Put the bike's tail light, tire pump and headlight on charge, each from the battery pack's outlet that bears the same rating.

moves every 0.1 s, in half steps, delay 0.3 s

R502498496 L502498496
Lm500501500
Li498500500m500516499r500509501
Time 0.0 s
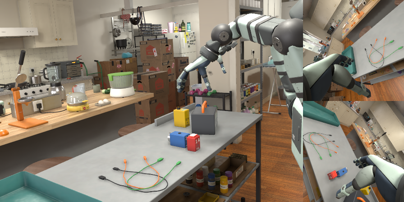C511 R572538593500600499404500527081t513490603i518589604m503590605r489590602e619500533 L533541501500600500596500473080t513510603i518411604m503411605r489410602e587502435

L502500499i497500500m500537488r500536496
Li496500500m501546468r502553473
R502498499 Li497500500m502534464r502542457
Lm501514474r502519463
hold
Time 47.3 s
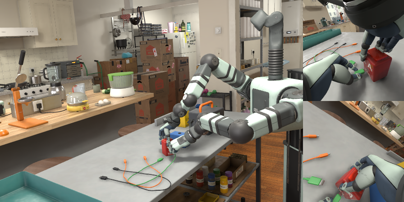C511 R506626605485597479447510584034t514503605i513561605m505539554r492535550e570529615 L517633591475580555592501540003t514472604i513450606m505462553r491464547e577586511

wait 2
L497502500
L494504499
R509530491499498496500t502543490r500500499
hold
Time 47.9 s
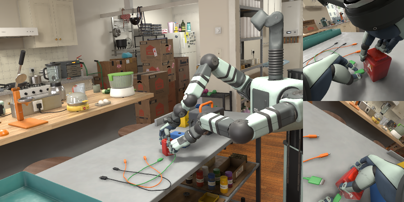C511 R506626605484596478447511584034t515503604i514561605m505539552r492536548e570529615 L517633591475580555592501540003t514472604i513450606m505462553r491464547e577586511

hold
L502500499502500503500
L504500499505500506500
L504502499505500506500
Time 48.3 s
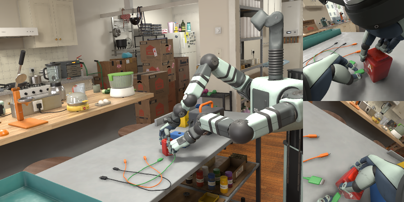C511 R506626605485596478447511584034t515503604i514561605m505539552r492536547e570529615 L517633591475580555592501540003t514472604i513450606m505462553r491464547e577587511

L503502500504502505500
hold
hold
hold
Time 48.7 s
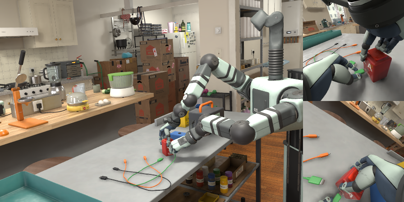C511 R506626605485596478447511584034t515503604i514561605m505539552r492536547e570529615 L518633591472577557592504540003t514472604i513450606m505462553r491464547e578587509

L498498501498502501500
R508530494 L500498503500502503500
L499500506
L497502507
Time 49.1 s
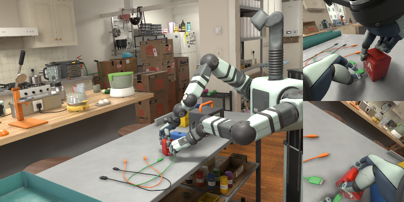C511 R506626605485596478447511584034t515503604i514560605m505539552r492536547e570529615 L518633591472577557592505539003t514472604i513450606m505462553r491464547e578587509

L496502508
L497500507499498498500
L499500506i502512496
Lt502489497i502514495
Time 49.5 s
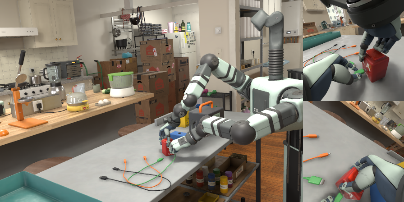C511 R506626605485596478447511584034t515503604i514560605m505539552r492536547e570529615 L517633592471577557592505539003t514472604i513450606m505462553r491464547e578587509

Lt503487496i503515494
Lt503485495i503517493
Lt502483494i503518493
Lt502481493i503519492
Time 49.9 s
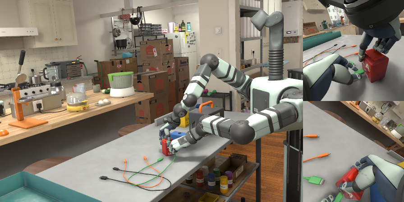C511 R506626605485596478447511584034t515503604i514560605m505539552r492536547e570529615 L517633592471577557592505540002t514472605i513451606m505462553r491464547e578587510

hold
hold
Lt503482493i500520490
hold
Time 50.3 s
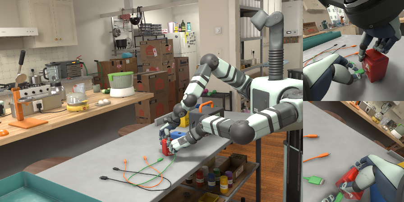C511 R506626605485596478447511584034t515503604i514560605m505539552r492536547e570529615 L517633592471577557592505540002t514471604i518451606m505462553r491464547e578587510

hold
Lt505481493i503518492
hold
L500500500
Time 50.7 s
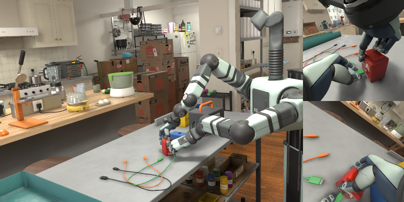C511 R506626605485596478447511584034t515503604i514560605m505539552r492536547e570529615 L517633592471577557592505540002t513472605i513452605m505462553r491464547e577587510

L500500497
R506530495 L503500493501502502500
L502502489t502485495i500515494
L502502489t501490497i498509497
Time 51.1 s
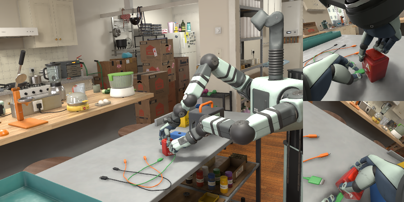C511 R506626605485596478447511584034t515503604i514560605m505539552r492536547e570529615 L518633592471577557592505539002t516472605i516452605m505462553r491464547e578587510

Li499509497
L499500498
Lt501491497
hold
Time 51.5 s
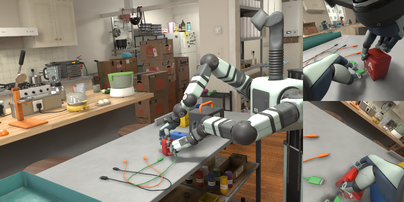C511 R506626605485596478447511584034t515503604i514560605m505539552r492536547e570529615 L518633590471577558592505539003t516472605i513451606m505462553r491464547e579587507

hold
hold
L497502502498506501500
L494502505497512502500t499491498
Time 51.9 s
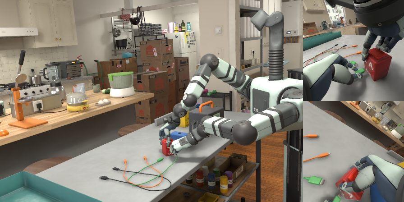C511 R506626605485596478447511584034t515503604i514560605m505539552r492536547e570529615 L518633590471577558592505539003t516472605i513451606m505462553r491464547e579587507

L494500505497512502500
L496500505497512500500
hold
L497502502500502500500
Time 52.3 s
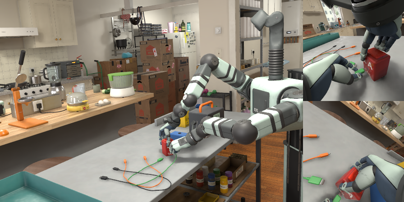C511 R506626605485596478447511584034t515503604i514560605m505539552r492536547e570529615 L518633590474577558594507533003t515472605i513451606m505462553r491464547e579585506

L498502501
hold
hold
hold
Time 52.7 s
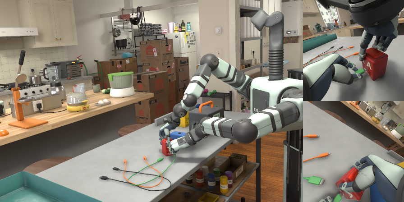C511 R506626605485596478447511584034t515503604i514560605m505539552r492536547e570529615 L518633591476578558595507530003t515472605i513451606m505462553r491464547e579584506

hold
hold
L498502501
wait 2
L498502504500498497500
R508530494 L496502505501496494500
L496500508
L496500508
L497500507502500499500e500508507
R509530491 L499502508502498499500t500490497i502511497
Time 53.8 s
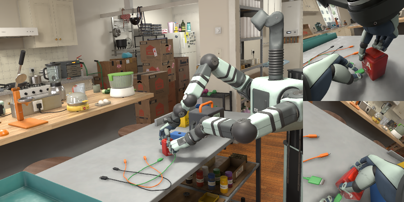C511 R506626605485596478447511584034t515503604i514560605m505539552r492536547e570529615 L517633591477578558595505531003t515472605i513451606m505462553r491464547e578585508

Lt501488496i502512496
Lt502486495i503515494
Lt503484494i503516493
Lt503483494i503518493
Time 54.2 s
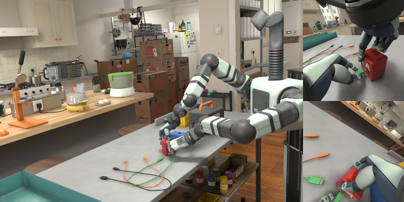C511 R506626605485596478447511584034t515503604i514560605m505539552r492536547e570529615 L517633592476578558595504532003t513472605i513451606m505462553r491464547e578586509

L499500506t503481493i503520492
Lt503482493i502520491
hold
Lt504482493
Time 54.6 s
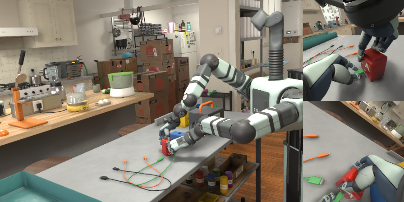C511 R506626605485596478447511584034t515503604i514560605m505539552r492536547e570529615 L517633592476578558594504533002t513471604i515451606m505462553r491464547e578586509

hold
L500502507500498497500
L503502510502496496500
R510530490 L503502510
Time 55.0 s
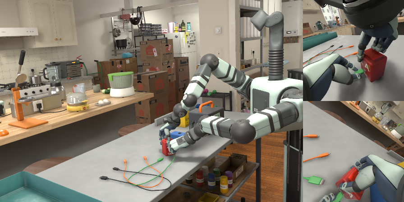C511 R506626605485596478447511584034t515503604i514560605m505539552r492536547e570529615 L517633592476578558595504532002t513471605i513451606m505462553r491464547e578586509

L501502512
hold
hold
hold
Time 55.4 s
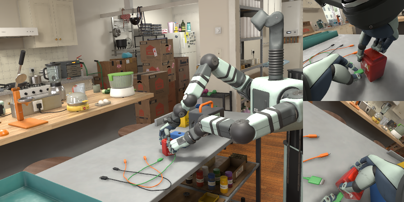C511 R506626605485596478447511584034t515503604i514560605m505539552r492536547e570529615 L517633593476578558594503534002t513471604i513451606m505462553r491464547e577586510

L499500513
R511530487 L499500516
hold
L501502514
hold
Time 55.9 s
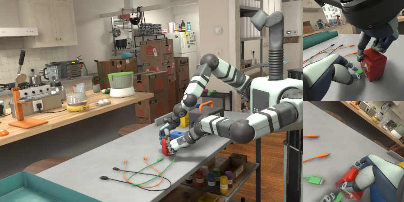C511 R506626605485596478447511584034t515503604i514561605m505539552r492536547e570529615 L517633593476578558594503535002t513471604i513451606m505462553r491464547e577586510

Lt506482493
hold
hold
Lt507472487i506528485
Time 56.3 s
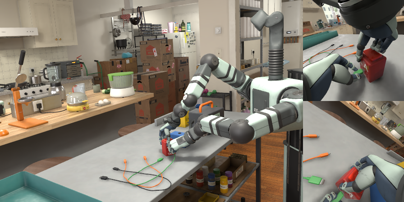C511 R506626605485596478447511584034t515504604i514561605m505539552r492536547e570529615 L517633593476578558594503535002t512471604i513451606m505462553r491464547e577586510

Lt509463478i509537475
Lt509463477
R511530487 L501500514
R511530485 L501500519502500499500i509538474
